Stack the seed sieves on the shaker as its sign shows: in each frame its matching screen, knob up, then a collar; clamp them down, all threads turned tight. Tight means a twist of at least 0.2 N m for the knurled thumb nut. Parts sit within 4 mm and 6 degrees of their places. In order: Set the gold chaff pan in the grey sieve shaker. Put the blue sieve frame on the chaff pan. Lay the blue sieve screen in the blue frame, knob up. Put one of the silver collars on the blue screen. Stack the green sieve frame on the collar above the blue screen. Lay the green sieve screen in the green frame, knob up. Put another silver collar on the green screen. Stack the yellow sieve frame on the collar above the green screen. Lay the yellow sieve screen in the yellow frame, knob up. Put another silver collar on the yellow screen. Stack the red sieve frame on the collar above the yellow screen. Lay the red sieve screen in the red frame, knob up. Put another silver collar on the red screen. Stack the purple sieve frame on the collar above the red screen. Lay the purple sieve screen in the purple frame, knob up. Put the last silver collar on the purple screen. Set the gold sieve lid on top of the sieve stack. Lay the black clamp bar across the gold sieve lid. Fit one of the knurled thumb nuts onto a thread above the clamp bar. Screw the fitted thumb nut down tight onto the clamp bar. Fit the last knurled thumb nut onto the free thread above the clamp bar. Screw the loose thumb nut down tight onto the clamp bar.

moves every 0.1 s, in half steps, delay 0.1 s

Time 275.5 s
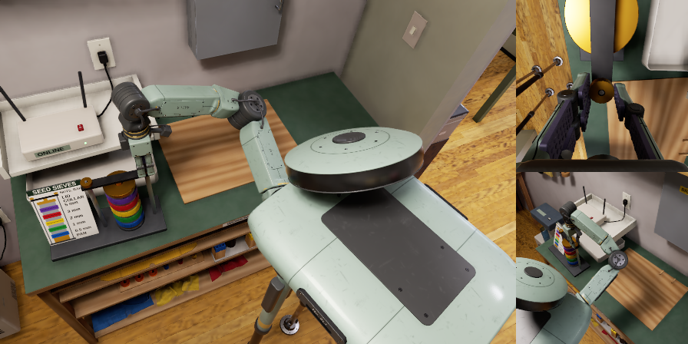C553 R444723413500600500464500593028e513702454

hold
hold
hold
R502500498500508500500
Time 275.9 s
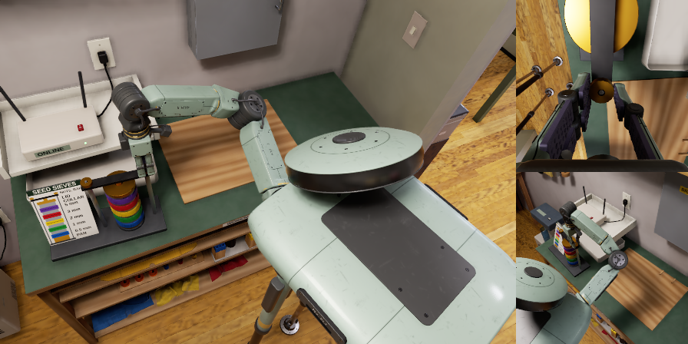C553 R444723413500600500464500593027e514702454

R502500498500544500500
R502500498500586500500
R500500498500610500500
R500500498500616500500
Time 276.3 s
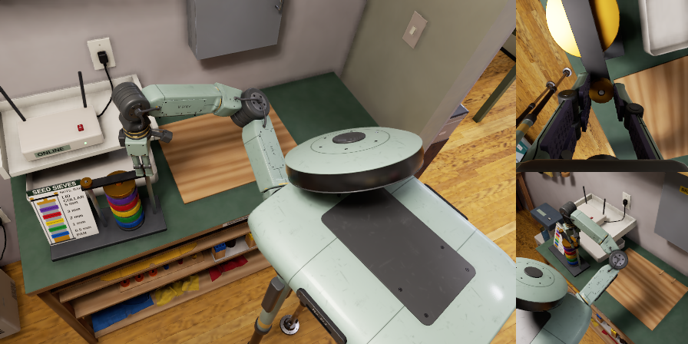C553 R444723413500600500502500600027e515699453

R500500498500614500500e532448483
R500500498500614500500e522464487
R500500498500614500500e513478492
R500500498500612500500e502498500
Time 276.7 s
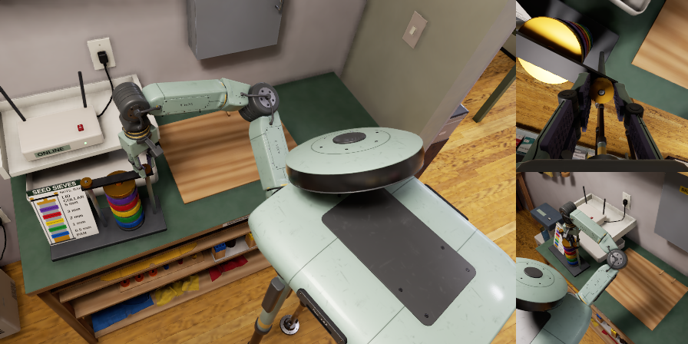C553 R444723413500600500573500569027e521690451

R500500498500614500500e502496500
R500500498500614500500e500500500
R500500498500612500500e500500500
R500500498500612500500e504496497
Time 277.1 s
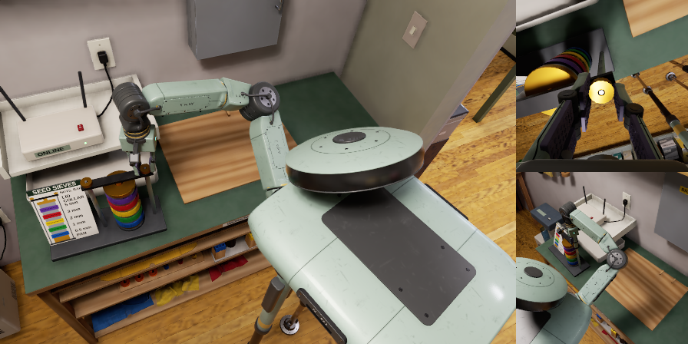C553 R444723412500600500599500485027e521689450

R500500500500612500500e502500500
R500500500500612500500e496506503
R500500500500612500500e500502502
R500500500500612500500e500502502
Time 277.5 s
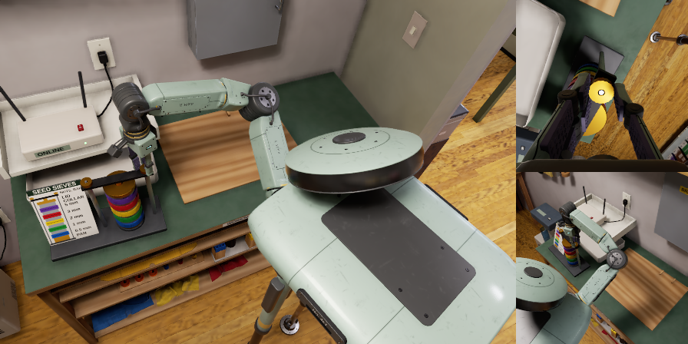C553 R444723412500600500560500420027e521690450

R500500500500614500500e504498499
R500500500500612500500e502498500
R500500500500616500500e502500500
R500500500500612500500e500502502
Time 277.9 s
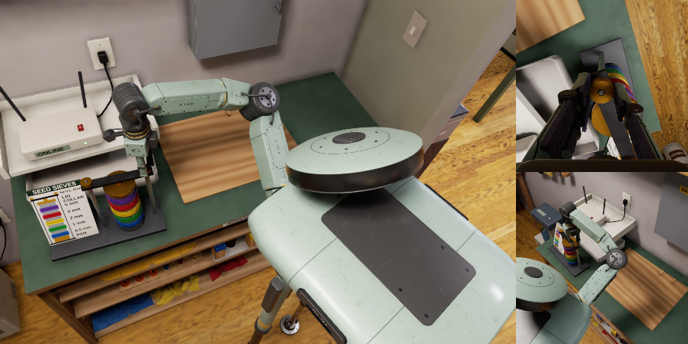C553 R444723412500600500483500401027e521689450

R502500500500612500500e500504502
R502500500500614500500e500504502
R502500500500612500500e504498499
R502500500500614500500e500500500
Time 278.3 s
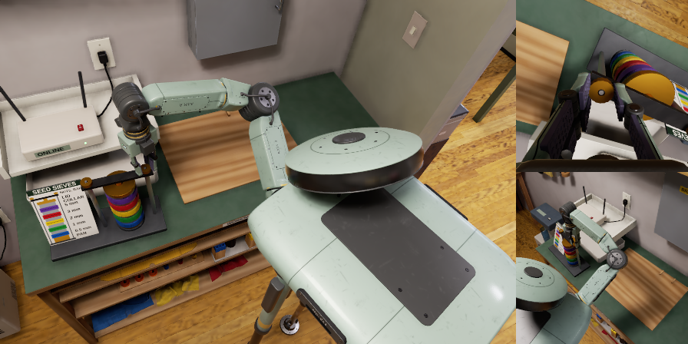C553 R444723412500600500418500442027e521690450

R502500500500614500500e504496499
R502500500500612500500e502498500
R502500498500614500500e502498500
R502500498500612500500e504494497
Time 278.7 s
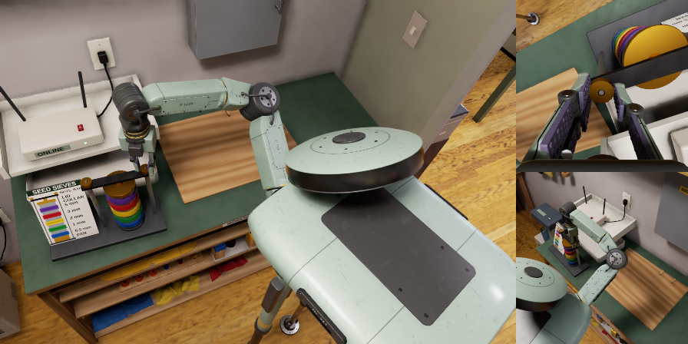C553 R444723413500600501402500518027e521689450

R502500498500614500500
R502500498500606500500
R502500498500568500500e516474487
hold
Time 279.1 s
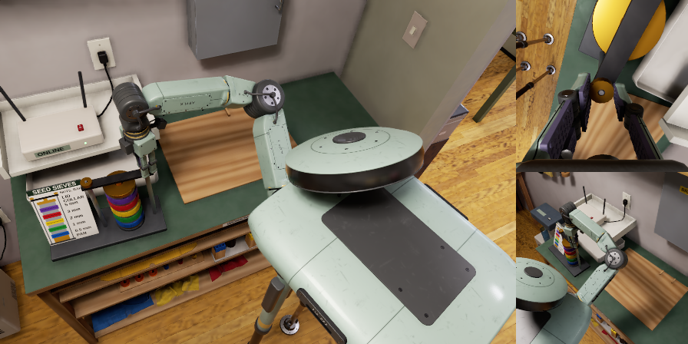C553 R444723413500600501436500577027e524683447

hold
R502500498500500500500
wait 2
R502500498500498500511
hold
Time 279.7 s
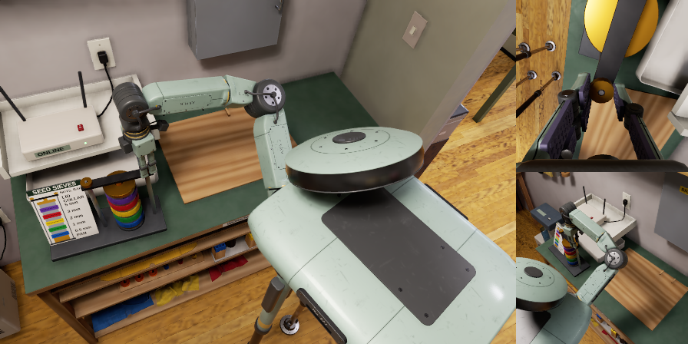C553 R444723413500600501438500578027e524683447

hold
hold
R500500500500492500500
R500500500500456500500
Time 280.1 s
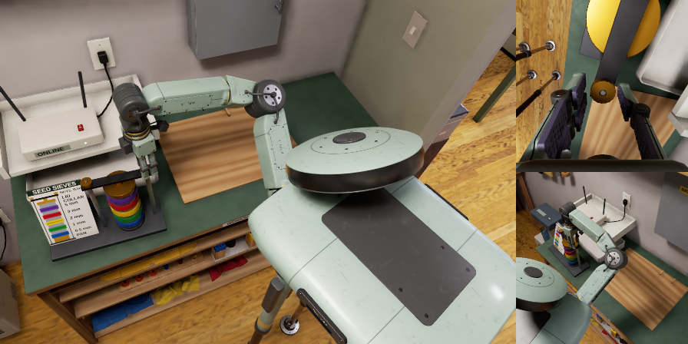C553 R444723412500600501437500578038e524683447

R500500500500416500500
R498502500500394500500
R498502500500386500500e471554522
R500500500500388500500
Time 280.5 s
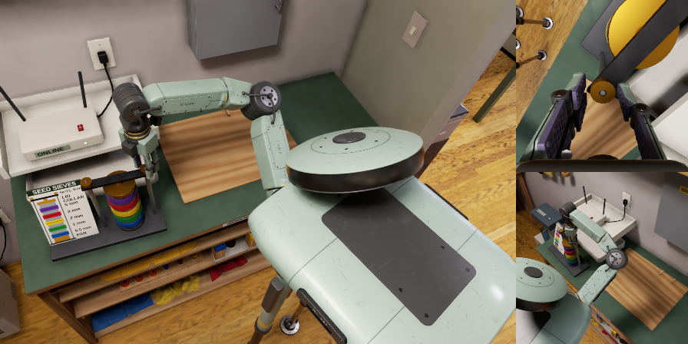C553 R444723412500600500408500539038e522689450

R500500500500386500500
R500500500500388500500e487522506
R500500500500388500500e494508501
R500500500502388500500e502498500
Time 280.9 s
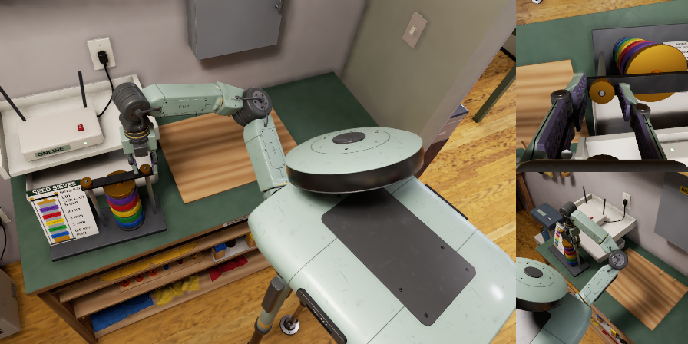C553 R444723412500600500408500461038e517698453

R500500500500388500500e502496500
R500500500500388500500e498502500
R500500500500388500500e498504500
R500500500500388500500e496506501
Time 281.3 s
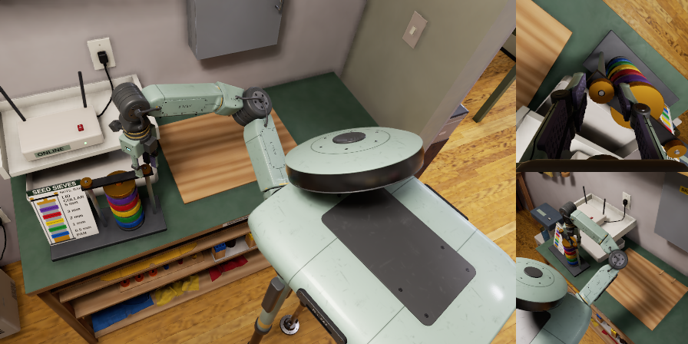C553 R444723412500600500464500407038e517698453

R500500500500386500500e502496500
R500500500500386500500e500500500
R500500500500388500500e502498500
R500500500500386500500e502498500
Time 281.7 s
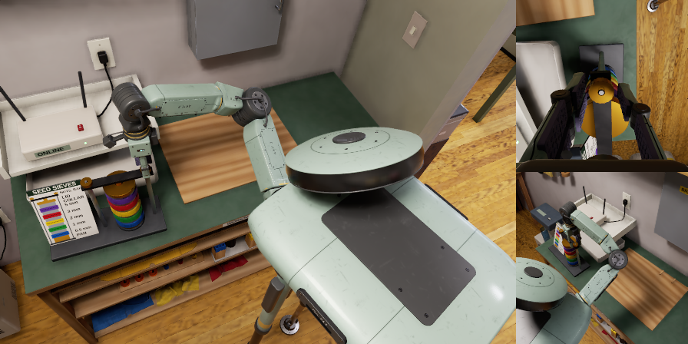C553 R444723412500600500549500413038e516698453

R500500500500388500500e500500500
R500500500500390500500e500502502
R500500500500388500500e498506502
R500500500500386500500e502498500
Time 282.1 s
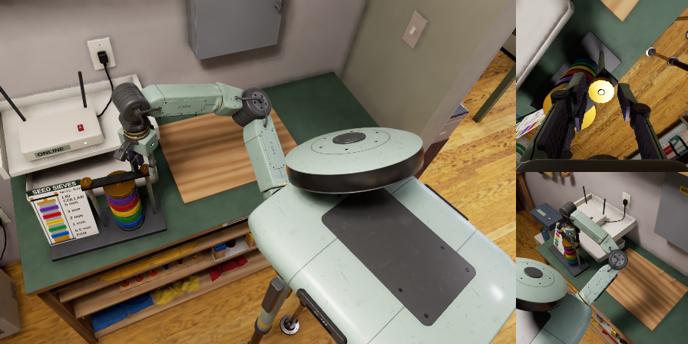C553 R444723412500600500593500465038e516698453

R500502500500388500500e500502500
R500500500500388500500e502498500
R500500500500386500500e504496499
R500500500500388500500e500500500
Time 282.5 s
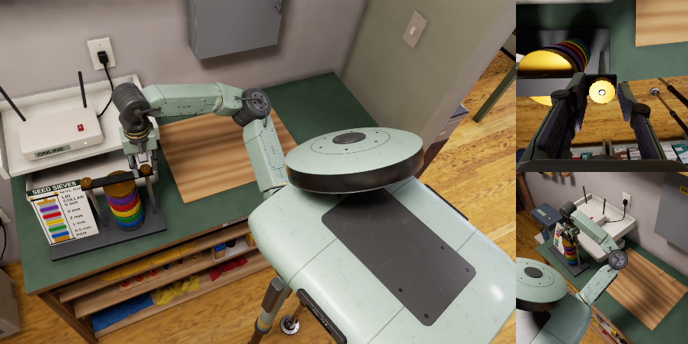C553 R444723412500600500591500542038e516698453

R500500500500388500500e502496500
R500500500500388500500e496506503
R500500500500388502500e500500500
R500500500500386500500e494512503
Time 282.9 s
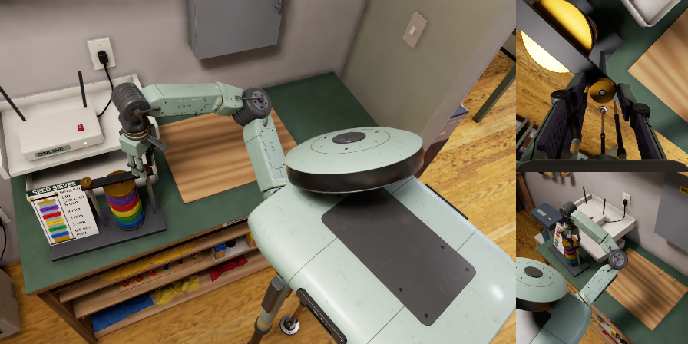C553 R444723412500600500524500597038e516698453

R500500500500394500500
R500500500500434500500
R500500500500472500500
hold
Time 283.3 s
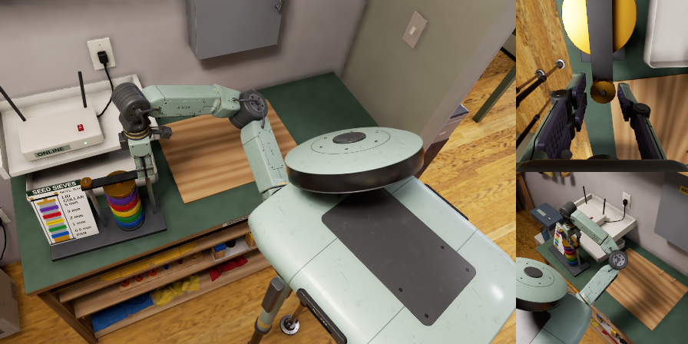C553 R444723412500600500466500594038e514702454

R500500500500500500480
hold
hold
hold
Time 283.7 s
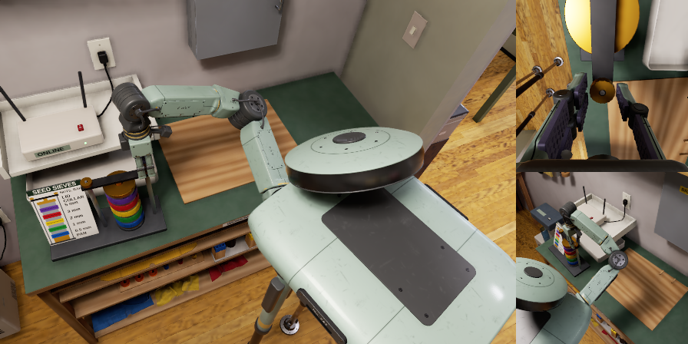C553 R444723412500600500464500593032e514702454

hold
hold
hold
hold
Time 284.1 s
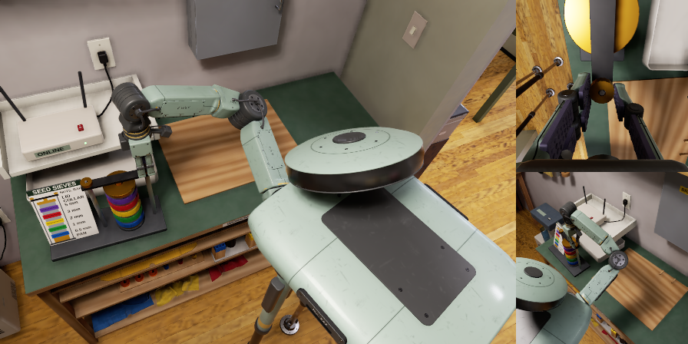C553 R444723412500600500464500593027e514702454

R500500498500508500500
R500500498500544500500
R500500498500584500500
R500500498500608500500e530452487
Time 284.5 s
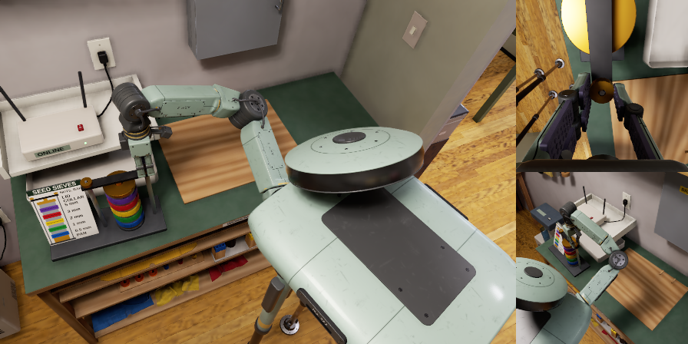C553 R444723412500600500475500597027e515701454

R500500498500610500500
R500500500500614500500
R500500500500614500500e519470489
R500500500500614500500e507486495
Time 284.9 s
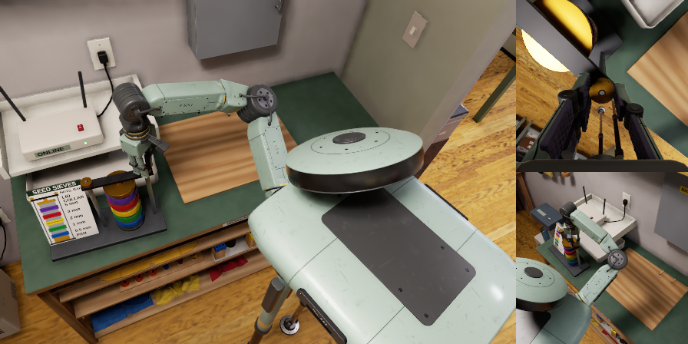C553 R444723412500600500549500587027e520691451

R500500498500612500500e500500500
R500500498500616500500e498504502
R500500498500616500500e502496498
R500500500500614500500e500500500
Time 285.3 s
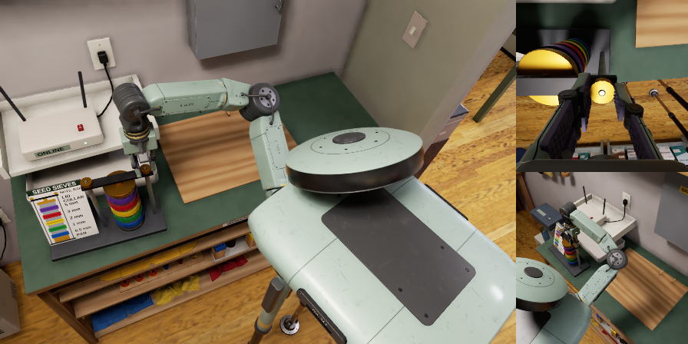C553 R444723412500600500599500515027e521690450

R500500500500614500500e502498500
R500500500500612500500e500500500
R500500500500612500500e500500500
R500500500500612500500e500502500
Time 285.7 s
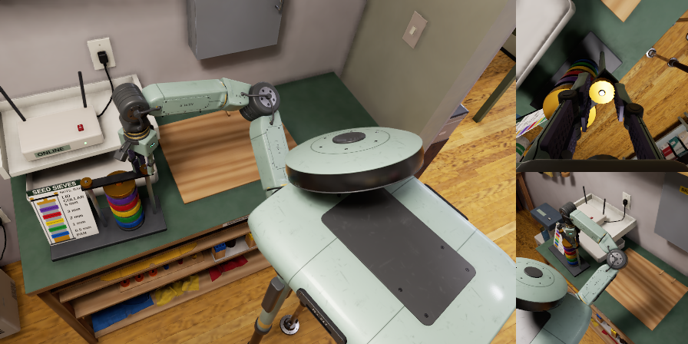C553 R444724412500600500580500440027e521690450

R500500500500614500500e500502502
R502500498500614500500e498504502
R502500498500614500500e502498500
R502500498500612500500e502500500
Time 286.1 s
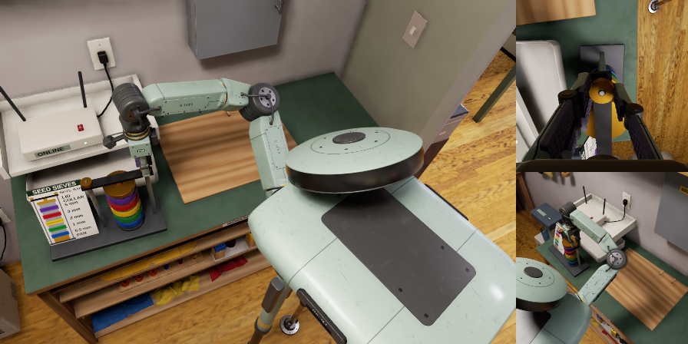C553 R444724412500600500522500403027e521690450

R502500498500612500500e504496499
R502500498500612500500e502500500
R502500498500612500500e498506502
R502500498500610500500e500502502
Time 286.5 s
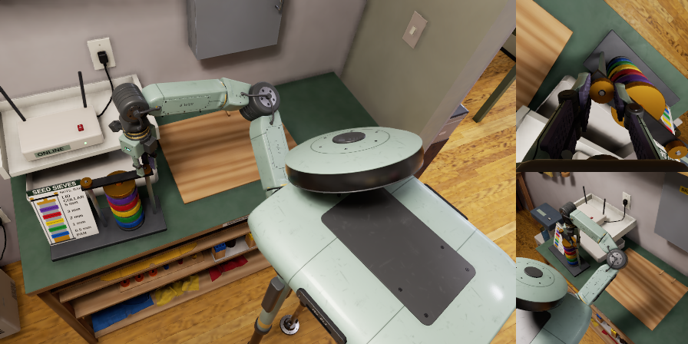C553 R444724413500600500446500416027e521689450

R500500498500610500500e502500502
R500500498500614500500e500500500
R500500498500614500500e504498499
R500500498500614500500e502500502
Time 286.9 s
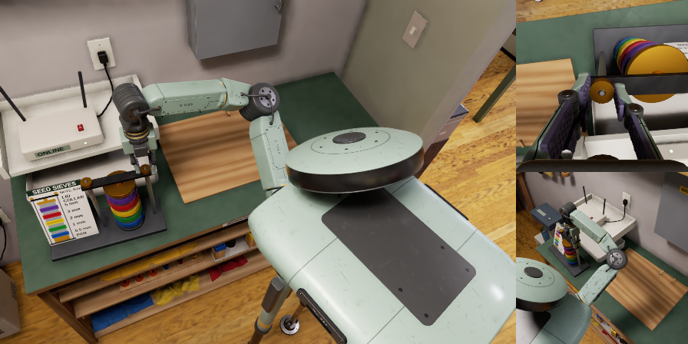C553 R444724413500600500401500489027e521689450

R500500498500612500500e508490497
R500500498500612502500
R500500498500608502500e520468485
R500500498500570500500
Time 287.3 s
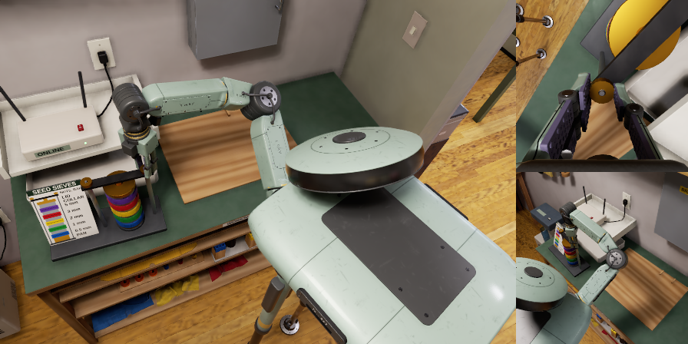C553 R444724413500600500422500563027e524685448

R500500498500528500500
hold
hold
R500500498500498500511
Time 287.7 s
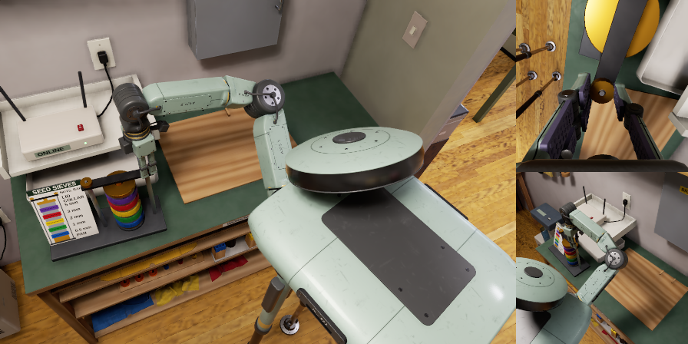C553 R444724412500600500438500578027e524684448

hold
hold
hold
R500500502500492500500
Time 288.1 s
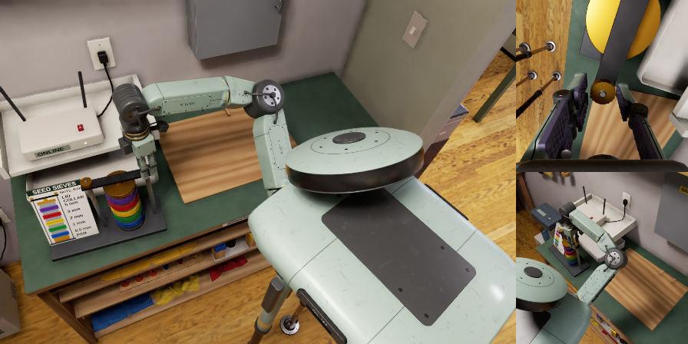C553 R444724412500600500437500578038e524684448

R500500502500454500500e488526514
R500500500500412500500
R500500500500388500500
R500500500500382500500
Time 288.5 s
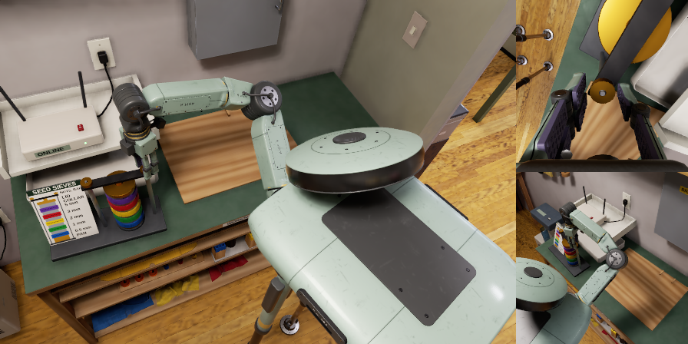C553 R444724412500600500417500556038e522689450

R500500500500382500500e470552517
R500500500500382500500e477536509
R500502500500384500500e488518504
R500500500500384500500e500498500
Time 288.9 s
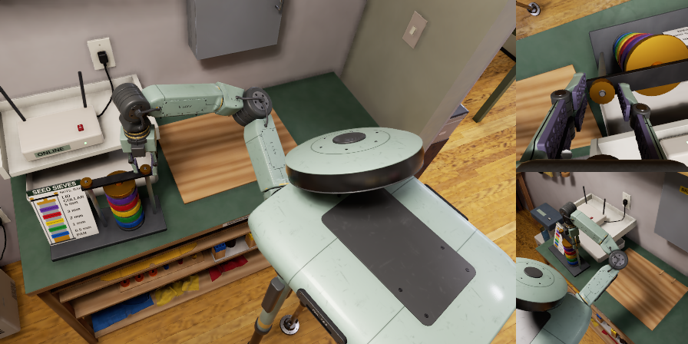C553 R444724412500600500403500475038e517698453

R500500500500384500500e500500500
R500500500500384500500e500498500
R500500500500382500500e502498500
R500498500500382500500e500502500
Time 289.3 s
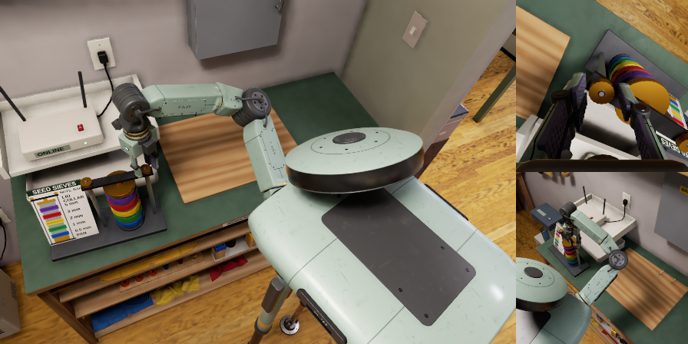C553 R444724412500600500461500408038e516698453

R500500500500384502500e502498500
R500500500500382502500e498502500
R500500500500382500500e500498500
R500500500500392500500e498502500
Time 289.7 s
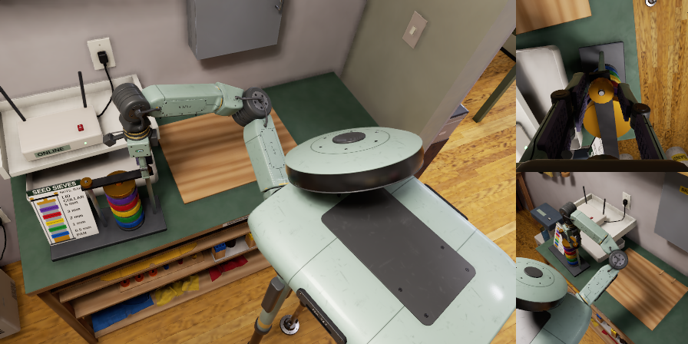C553 R444723412500600500533500405038e516698453

R500500500500430500500
hold
hold
R500500500500500500480
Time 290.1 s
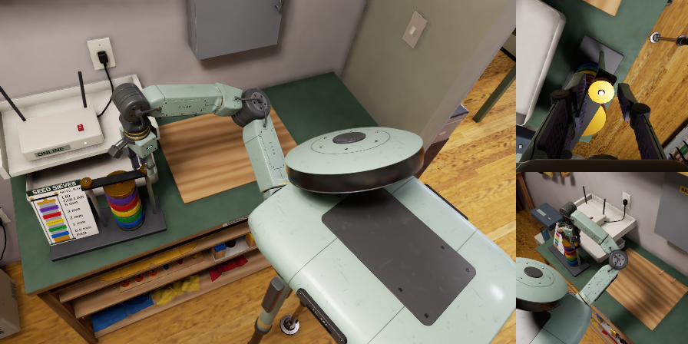C553 R444724412500600500575500434038e516699453

hold
hold
hold
hold
